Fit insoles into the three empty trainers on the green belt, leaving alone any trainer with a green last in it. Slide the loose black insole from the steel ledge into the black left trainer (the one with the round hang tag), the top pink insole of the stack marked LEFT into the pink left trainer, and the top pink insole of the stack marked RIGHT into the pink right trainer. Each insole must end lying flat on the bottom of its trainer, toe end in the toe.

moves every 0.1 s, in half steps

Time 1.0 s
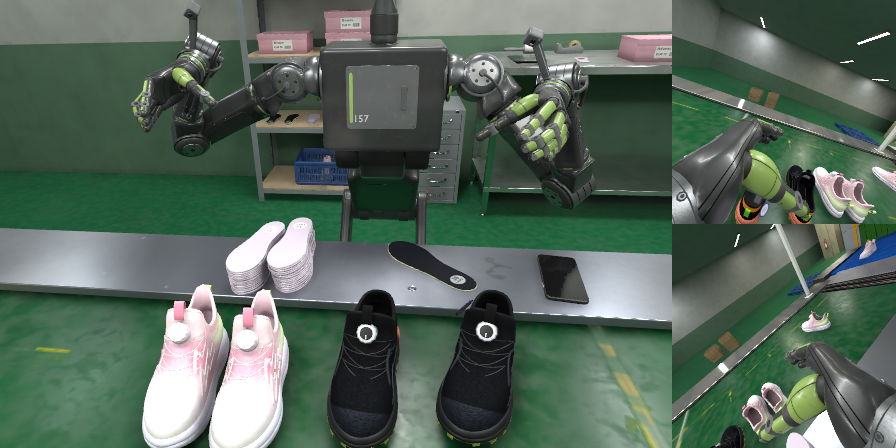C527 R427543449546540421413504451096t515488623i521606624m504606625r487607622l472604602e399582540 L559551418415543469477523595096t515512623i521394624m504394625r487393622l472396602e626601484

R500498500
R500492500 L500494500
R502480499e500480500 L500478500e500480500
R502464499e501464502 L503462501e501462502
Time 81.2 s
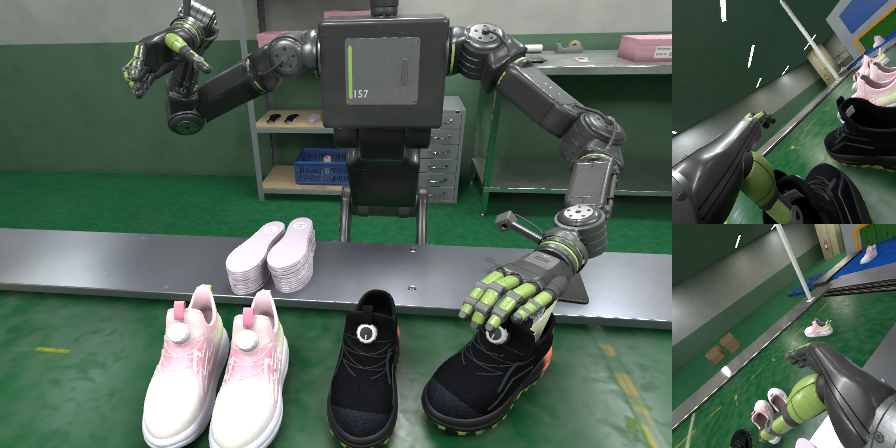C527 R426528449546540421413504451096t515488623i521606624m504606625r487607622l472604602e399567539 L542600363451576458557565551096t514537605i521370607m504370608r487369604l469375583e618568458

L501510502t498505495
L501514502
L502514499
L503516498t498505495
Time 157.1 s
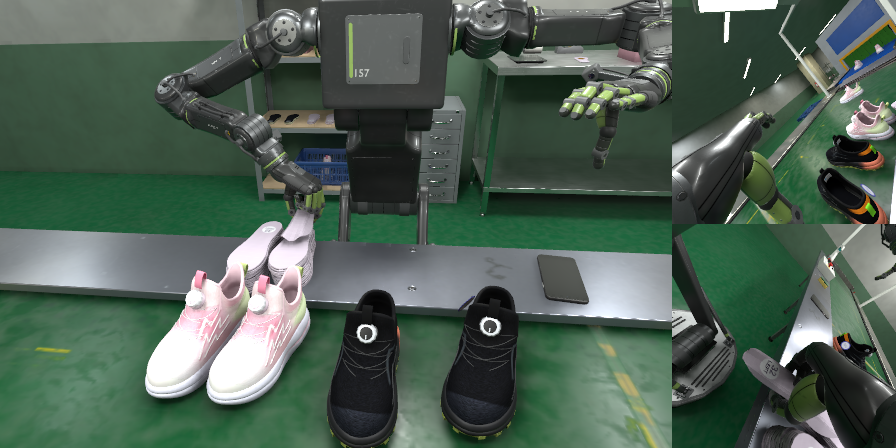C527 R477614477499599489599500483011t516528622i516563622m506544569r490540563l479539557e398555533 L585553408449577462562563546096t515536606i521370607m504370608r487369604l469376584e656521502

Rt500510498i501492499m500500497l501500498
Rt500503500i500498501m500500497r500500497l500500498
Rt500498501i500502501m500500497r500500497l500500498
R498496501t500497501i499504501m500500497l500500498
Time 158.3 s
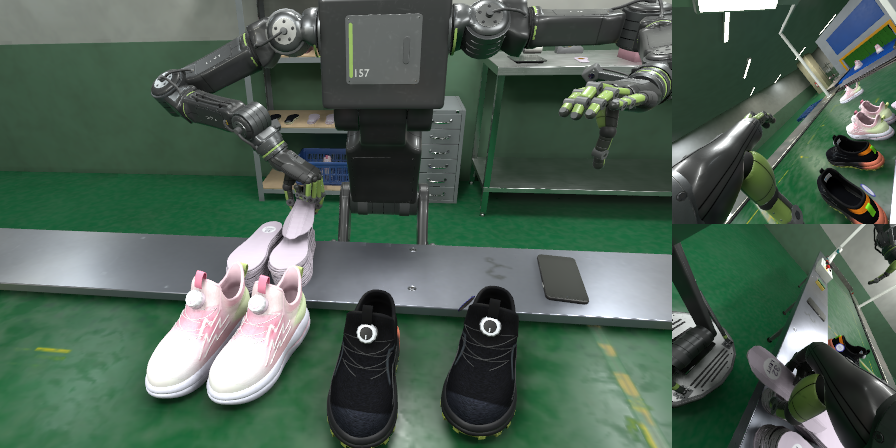C527 R477607477499599489599500484014t516526623i516565624m507544571r490540563l479540557e397553532 L585553408449577462562563546096t515536606i521370607m504370608r487369604l469376584e656521502

R499484503
R499482503t502522493i503479493m500500497r500500497l501500498
R498480501m500500497r500500497l500500498
R501476497t500515495i501485494m500500497l500500498
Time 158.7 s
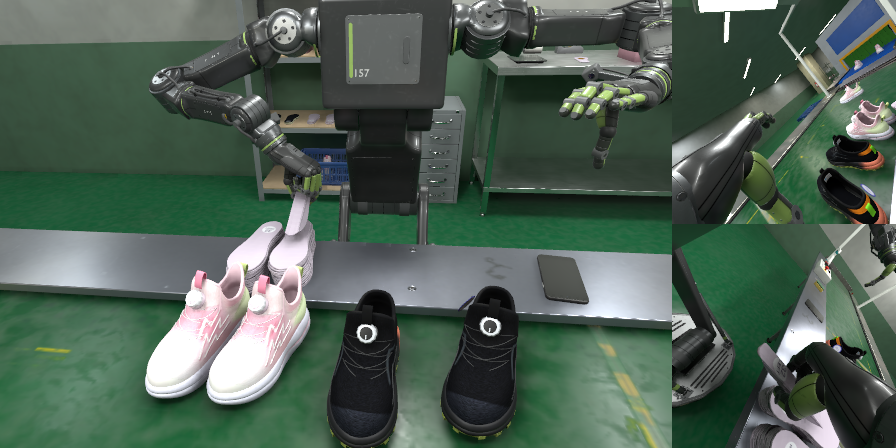C527 R477604477499599490599500484000t517538620i519554621m507544565r490540560l479540554e396551532 L585553408449577462562563546096t515536606i521370607m504370608r487369604l469376584e656521502

R501474490t501516495i501485494m500501498r500501497l500500498
R502472480
R501470468t500515495i501489496l500501498
R502468458t499509498i499495499r500501499
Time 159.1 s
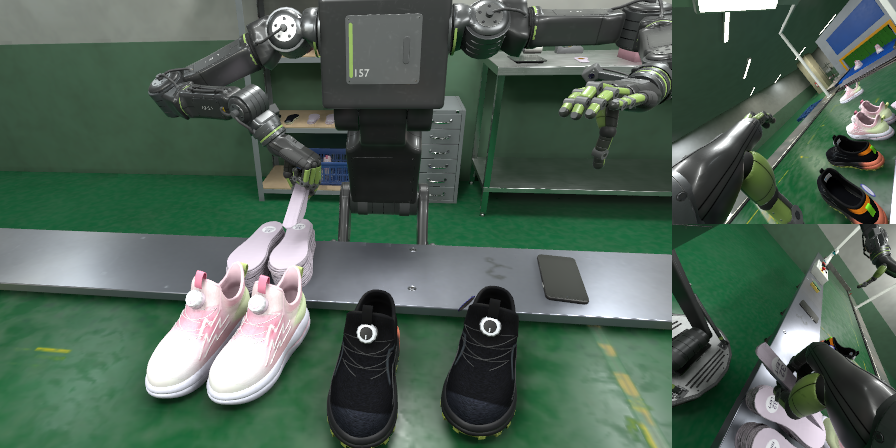C527 R477597472499599490599500484000t517539621i518552621m507546563r490541557l478541552e397552528 L585553408449577462562563546096t515536606i521370607m504370608r487369604l469376584e656521502

R503464448t499507498i499496499m500499500
R503462444t500506499i500497500r500501499l500501499
R501464450t500505499i500498499r499501499
R501474464t500504499i500498499
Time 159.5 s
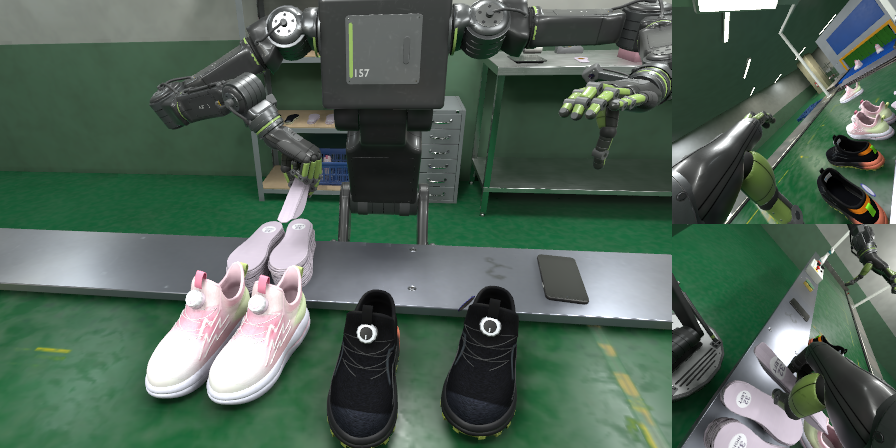C527 R478589460499599490599500484004t517533623i516558624m507545563r490542556l478542551e400557517 L585554408449577462562563546096t515536606i521370607m504370608r487369604l469376584e656521502

R500488486t499504499i500497499
R499496498r500501500
Rt500512497i501489497
Rt501515496i502486496
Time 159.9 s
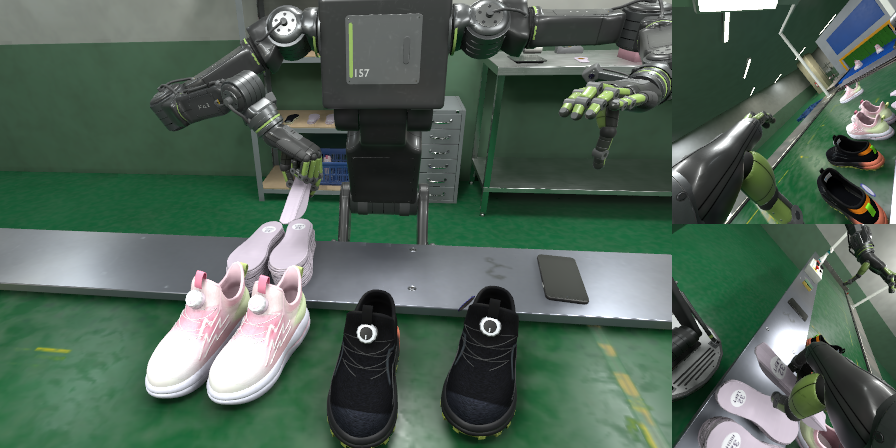C527 R478589459499599490599500484007t516531624i516560625m507545563r490543556l478542551e401558515 L585553408449577462562563546096t515536606i521370607m504370608r487369604l469376584e656521502

Rt501516495i502486495
hold
Rt500512496i502489496
Rt500512496i502489496
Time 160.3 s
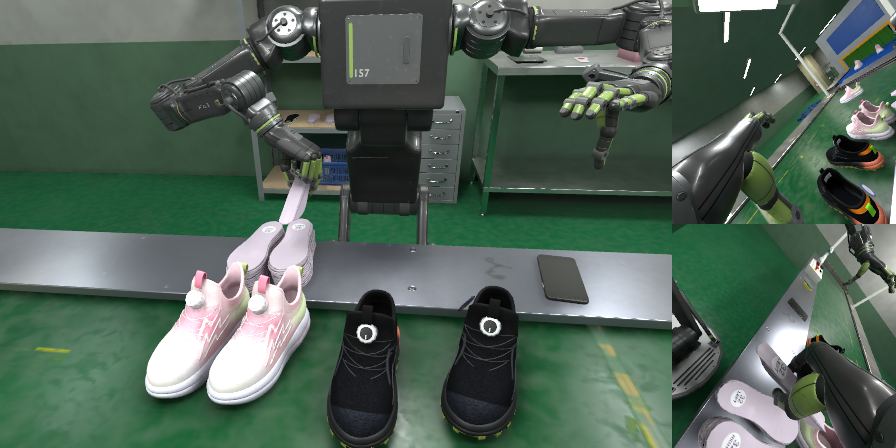C527 R478589459499599490599500484001t517535622i516557623m507545562r490543556l478542551e401558515 L585554408449577462562563546096t515536606i521370607m504370608r487369604l469376584e656521502

Rt500513496i502488496
hold
hold
R510490470508506497500
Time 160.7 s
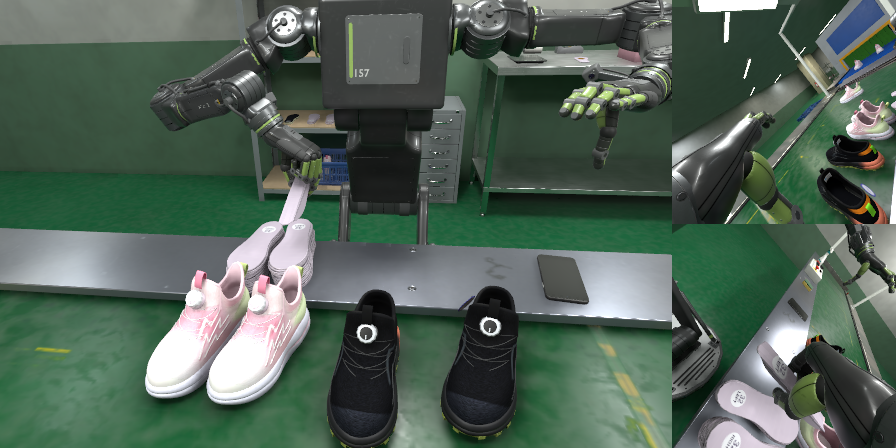C527 R478589459499600490599500483000t517536622i517556623m507545562r490543556l478542551e401558515 L585553408449577462562563546096t515536606i521370607m504370608r487369604l469376584e656521502

R523480438517512497500i502488496
R529476425519514497500
R529476425518514495500
R527476426518514495500i501490496
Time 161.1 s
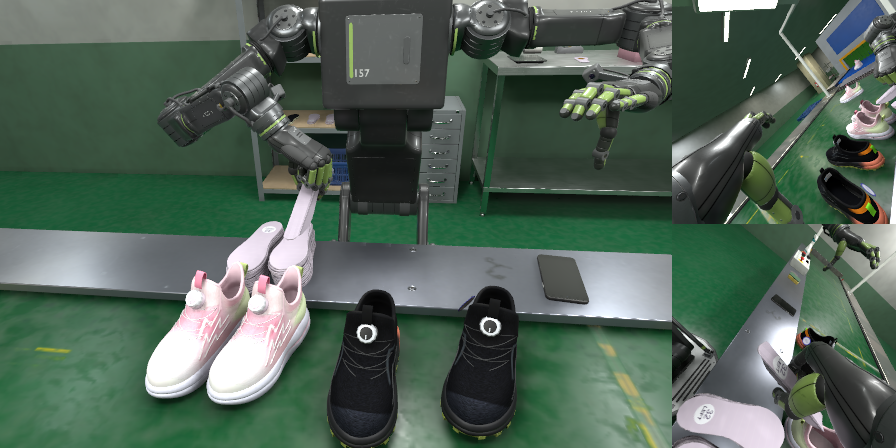C527 R485584443502600505596500473000t517536622i517555623m507545562r490543556l478542551e411562498 L585554408449577462562563546096t515536606i521370607m504370608r487369604l469376584e656521502

R522478430518514495500
R504488439517512494500
R483500447515512493500t500510497i501491497
R472504452515512493500
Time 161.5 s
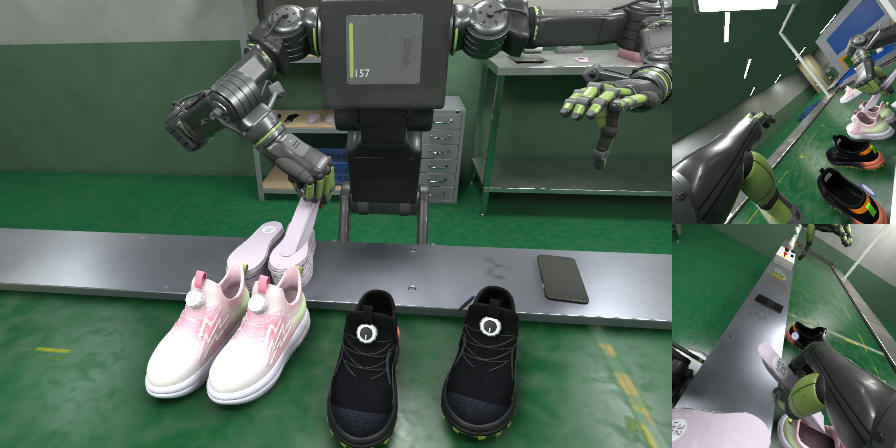C527 R486582431507598517594500465000t517536622i517556623m507545562r490543556l478542551e418561486 L585554408449577462562563546096t515536606i521370607m504370608r487369604l469376584e656520503

R471506454515512493500t501513496i502489496
R481514467510508496500t501511497i502490496
R489526483504502500500t500509497i501491496
R493532493i501492497
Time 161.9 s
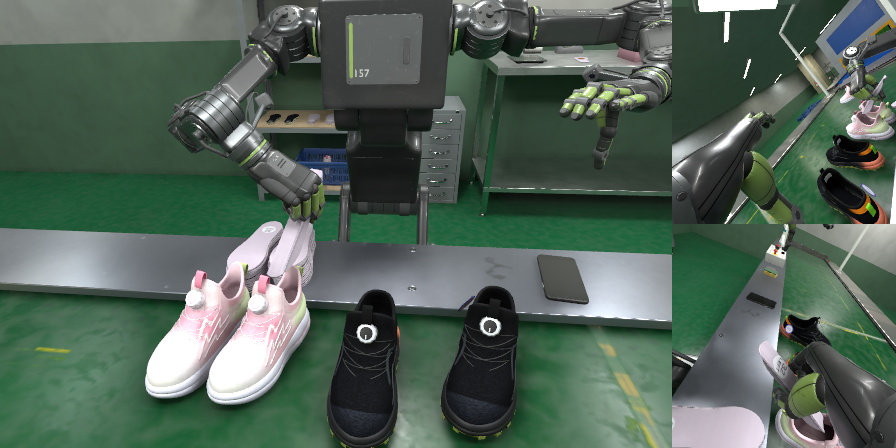C527 R482586423511596525592500460000t517536622i517556623m507545562r490543556l478542551e421561483 L585554408449577462562563546096t515536606i521370607m504370608r487369604l469376584e656520503

R494530494500500500500
R495518496t501512496i502489496
Rt501513496i502488496
hold
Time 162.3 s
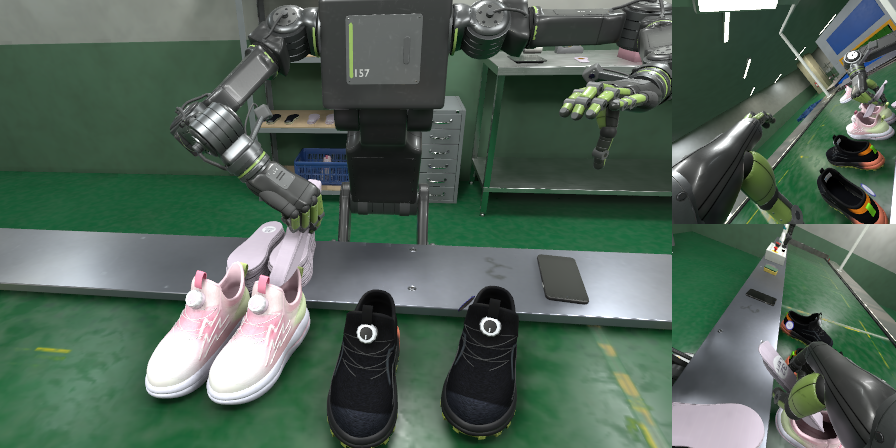C527 R481590422511596525592500460000t517536622i517556623m507545562r490543556l478542551e422562483 L585554408449577462562563546096t515536606i521370607m504370608r487369604l469376584e656520503

Rt500513496
hold
hold
Rt500510497i500491496
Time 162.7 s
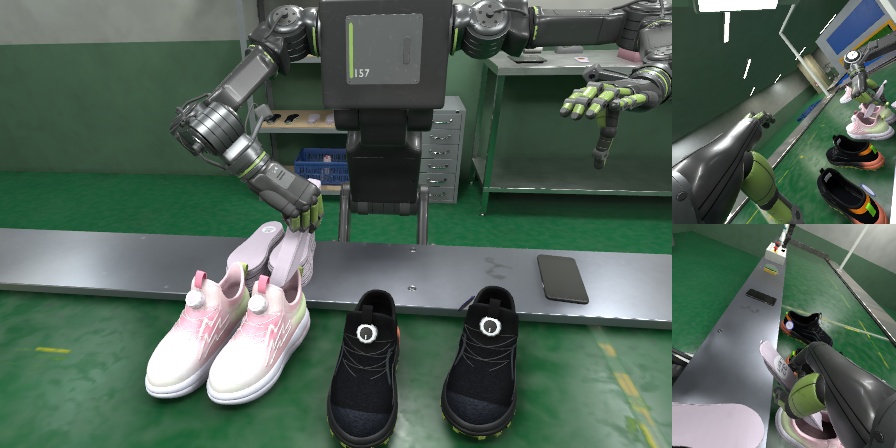C527 R481590422511596525592500460000t517537622i518555623m507545562r490543556l478542551e422562483 L585554408449577462562563546096t515536606i521370607m504370608r487369604l469376584e656520503

R498496504
Rt500509497i500492497
hold
Ri502491497
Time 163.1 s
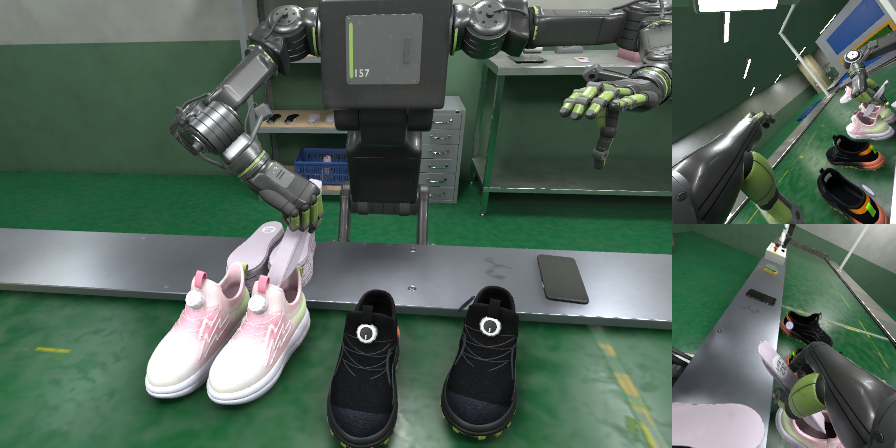C527 R481590422511596525592500460000t517536622i516557623m507545562r490543556l478542551e422562483 L585554408449577462562563546096t515536606i521370607m504370608r487369604l469376584e656520503

Rt501511497i502490497
R497504499
R496516493
R493528485503500498500
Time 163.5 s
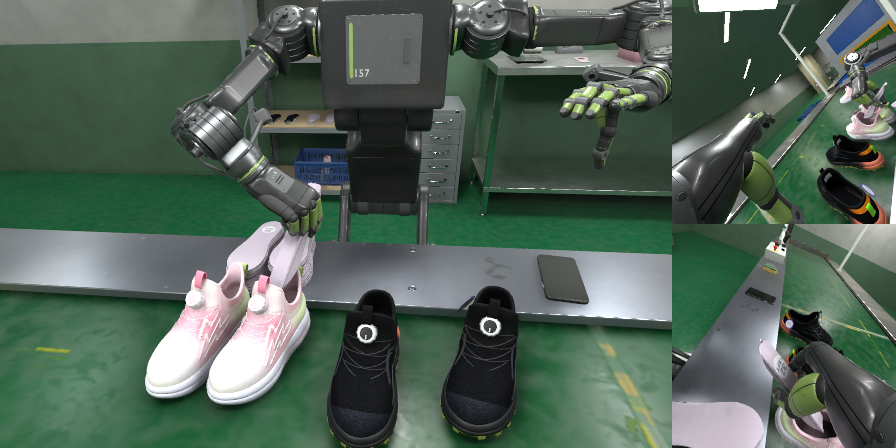C527 R481592421511596525592500460000t518536622i517557624m507545562r490543556l478542551e423562483 L585553408449577462562563546096t515536606i521370607m504370608r487369604l469376584e656520503

R487530475505500497500t500510497
R483526468505500497500
R481518467505500497500
R483510468503500498500t500512496i501489495
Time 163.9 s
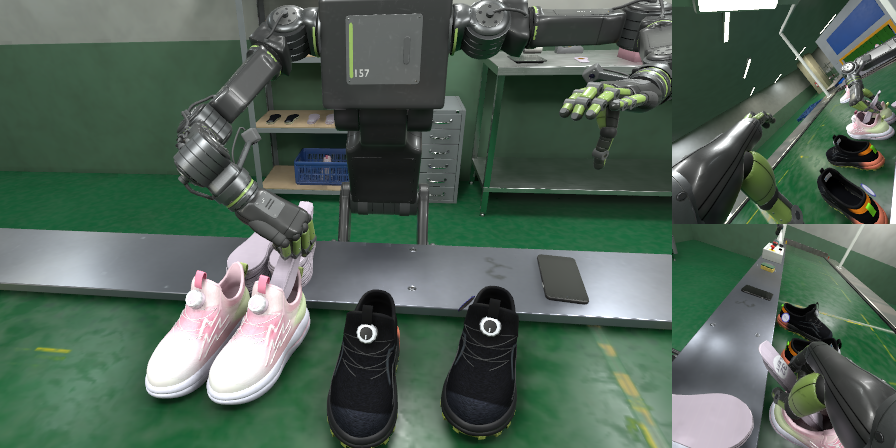C527 R477598414514594530592500460000t518536623i517557624m507545562r490543556l478542551e427562479 L585554408449577462562563546096t515536606i521370607m504370608r487369604l469376584e656520503

R481502470502500499500t500509497i501491496
R485500476503500501500t500508497i501493497
Rt500510497i501491497
R497498499500500500500t500513496i501488496
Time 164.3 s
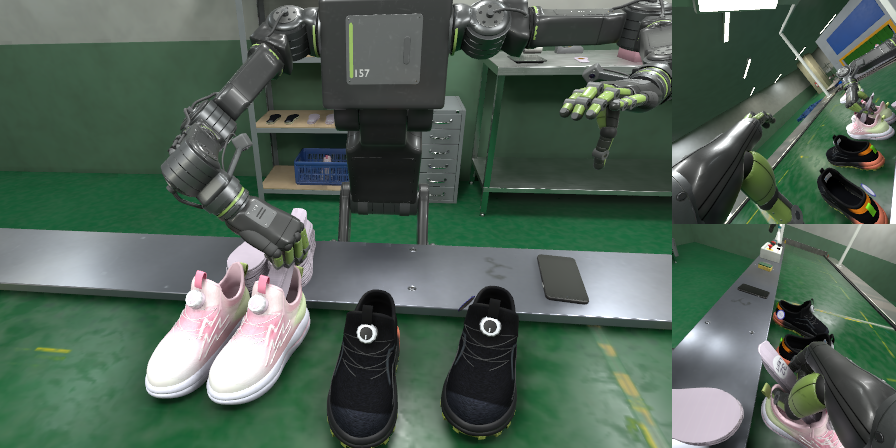C527 R475598410514594532592500460002t517535623i516557623m507545562r490543556l478542551e431559475 L585554408449577462562563546096t515536606i521370607m504370608r487369604l469376584e656520503

hold
Rt500514495
R495502496
R489510486t500512496i502489496
